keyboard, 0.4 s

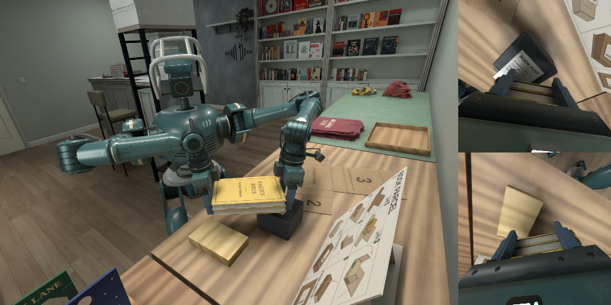R -89 422 571, 12 99 1, 1 -1 100, 75. L 136 422 569, -13 99 0, -1 0 -100, 75. Base. Camera 546, -3 42 91, 100 8 0

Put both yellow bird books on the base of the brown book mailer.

R> d45 w2 q17 L> d35 f1 w57 q16
